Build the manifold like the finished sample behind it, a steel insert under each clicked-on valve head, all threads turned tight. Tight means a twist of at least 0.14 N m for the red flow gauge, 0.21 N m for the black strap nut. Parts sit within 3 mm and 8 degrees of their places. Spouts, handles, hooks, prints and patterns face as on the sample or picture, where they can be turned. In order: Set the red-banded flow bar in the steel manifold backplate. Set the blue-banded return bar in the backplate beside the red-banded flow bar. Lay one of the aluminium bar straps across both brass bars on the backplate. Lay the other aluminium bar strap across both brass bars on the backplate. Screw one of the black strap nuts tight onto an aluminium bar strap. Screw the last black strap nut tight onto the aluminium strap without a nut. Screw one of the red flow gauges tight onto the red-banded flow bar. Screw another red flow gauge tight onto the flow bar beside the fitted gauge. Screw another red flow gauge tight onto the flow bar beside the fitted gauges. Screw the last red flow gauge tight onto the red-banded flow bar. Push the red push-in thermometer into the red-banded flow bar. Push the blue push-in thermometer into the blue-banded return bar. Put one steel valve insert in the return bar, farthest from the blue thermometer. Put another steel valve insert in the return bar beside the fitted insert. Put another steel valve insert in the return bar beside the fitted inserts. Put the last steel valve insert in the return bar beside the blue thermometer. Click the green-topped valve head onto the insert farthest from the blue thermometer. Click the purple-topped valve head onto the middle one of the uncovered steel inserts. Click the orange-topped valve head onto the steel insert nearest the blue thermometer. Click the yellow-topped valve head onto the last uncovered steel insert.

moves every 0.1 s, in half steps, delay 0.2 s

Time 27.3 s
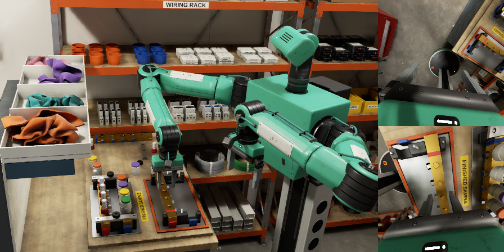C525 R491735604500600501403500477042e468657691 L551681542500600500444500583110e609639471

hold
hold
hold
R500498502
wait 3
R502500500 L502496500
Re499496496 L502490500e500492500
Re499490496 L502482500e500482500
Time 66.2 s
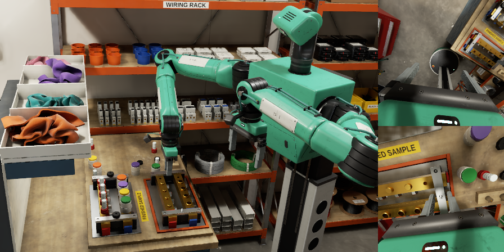C525 R491740643500600500478500597032e485649728 L551664542500600500444500583110e609622471

R470458540
R453482560500504500500
R441500572
R434508577500504500500
R432510579500504500500
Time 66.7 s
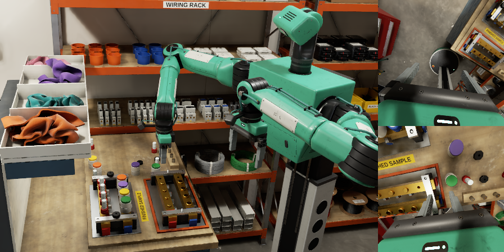C525 R482733655500600500480500598042e496646741 L551664542500600500444500583110e609622471

R433510581500504500500
R435508579502504500500
R436508577502504502500
R448510561500504502500
R468512540
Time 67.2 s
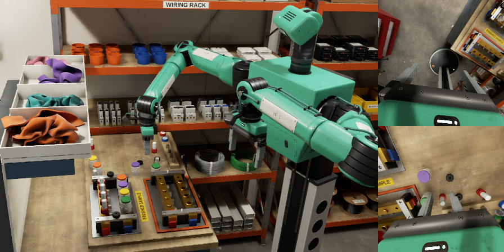C525 R465735674501600500483500599042e506645749 L551664542500600500444500583110e609622471

R485510520
hold
R502498500
hold
hold
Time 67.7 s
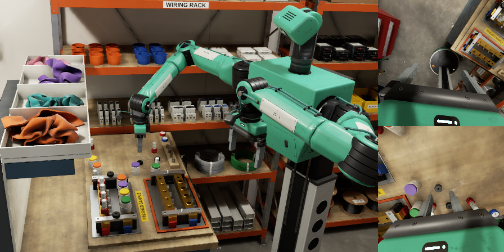C525 R458738682500600499484501599042e508645751 L551664542500600500444500583110e609622471

hold
R502498498
R503498496
hold
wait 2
R507516497
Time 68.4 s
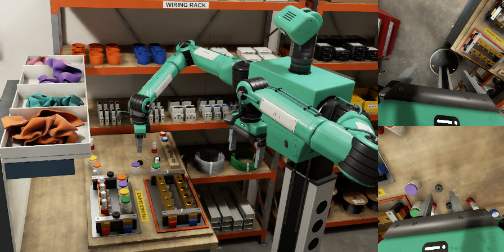C525 R458738682500600500484500599042e508645751 L551664542500600500444500583110e609622471

R507538493
R508558489
R508568487
R507554493
R504534499
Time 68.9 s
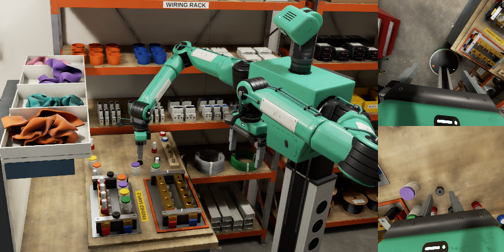C525 R459748680500600500484500599042e505646748 L551664542500600500444500583110e609622471

R502512498
hold
hold
R502498500502500500460
R502498500502500500460
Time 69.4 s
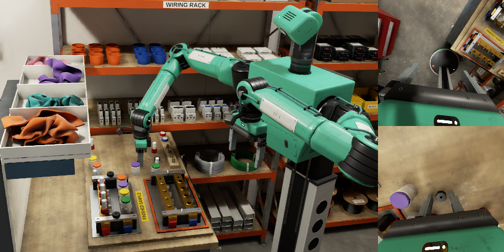C525 R460755680500600500484500599042e501648745 L551664542500600500444500583110e609622471

R502498500500500500473
hold
hold
hold
R502478498
R504454499
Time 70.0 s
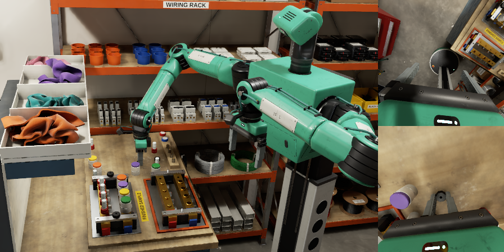C525 R460755680500600500484500599025e501648745 L551664542500600500444500583110e609622471

R505426497
R508410489500496500500
R520424465500486500500
R532448438500476500500
R541470417502468500500e454500467
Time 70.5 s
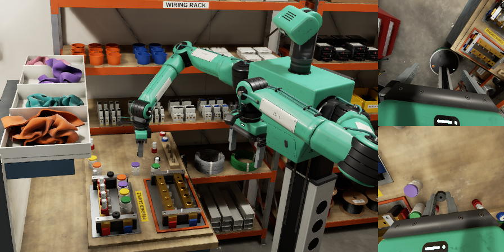C525 R460739678500600500482500598025e506645749 L551664542500600500444500583110e609622471

R545484406500464500500e442500453
R547490402500462500500e436500442
R549490404500462500500
R549488404500464500500
R549490402500462500500
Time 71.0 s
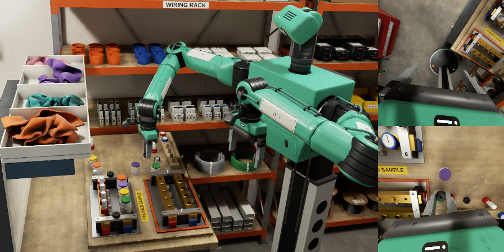C525 R470733657500600500456500590025e495645740 L551664542500600500444500583110e609622471

R549490402500462500500e436502414
R547490404500464500500e439496406
R547488402498464500500
R549488402498462500500
R549490404500462500500
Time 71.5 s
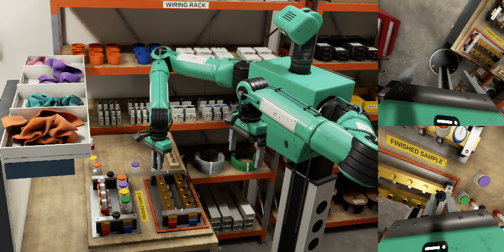C525 R482731631500600501428499569025e479646719 L551664542500600500444500583110e609621471

R547490404500462500500e461498383
R547490404500462500500
R547488404500464500500
R547488404500464500500
R546490408498464500500
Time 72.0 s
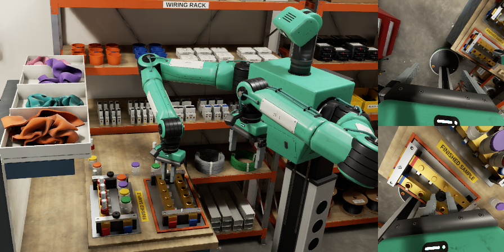C525 R494729605500600501408500540025e468646689 L551664542500600500444500583110e609622471

R543490413498464500500e499500397
R538494423498470500500e504498410
R526506447500480500500e506506432
R514516474500490500500e503510466
R505512493498496500500
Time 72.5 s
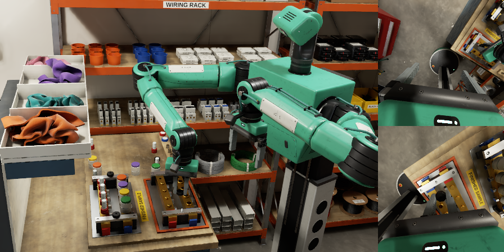C525 R505726580500600500400500509025e466646661 L551664542500600500444500583110e609621471

hold
hold
hold
hold
hold
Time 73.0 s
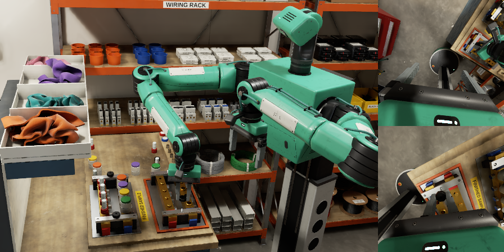C525 R507729577500600500400500504025e466647656 L551664542500600500444500583110e609622471

R501500504
hold
hold
R500498502
hold
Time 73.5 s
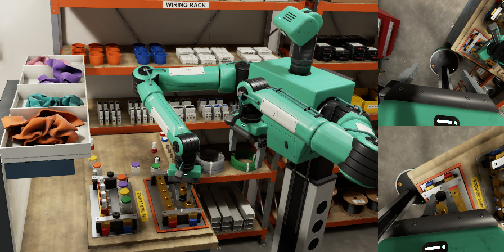C525 R507729577500600500400500504025e466647657 L551664542500600500444500583110e609622471

hold
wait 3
R502512502502500500500
R502526500
R502534500502500500500
R500532500
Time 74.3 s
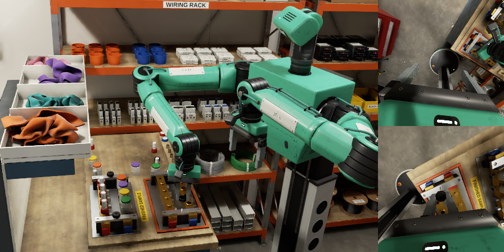C525 R506730577500600500400500504025e467648656 L551664542500600500444500583110e609622471

R502524502
R502516502500500500500
R502512502
R502512502
hold
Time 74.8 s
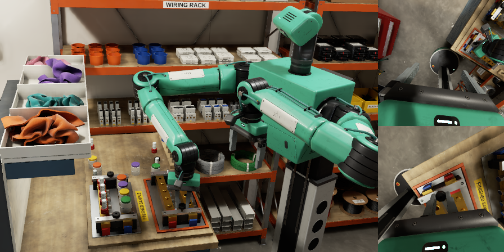C525 R506738577500600502400500504025e467653655 L551664542500600500444500583110e609622471

R500500500
hold
hold
R500500500500542500500
R502500500500586500500
R502500500500602502500e501516504
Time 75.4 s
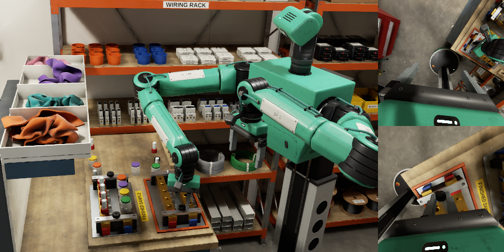C525 R507739577500600502400500507025e467654655 L551664542500600500444500583110e609622471

R500500500500604502500
R500500500500604502500
R500500502500604502500e503520505
R500500502502604502500
R500500502502606502500
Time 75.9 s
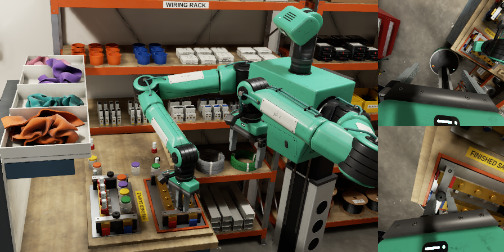C525 R507739577501600501446499584025e468659657 L551664542500600500444500583110e609622471

R500500502502604502500
R500500502502604502500e504520501
R500500502502604502500
R500500502502596502500
R500500502502560500500
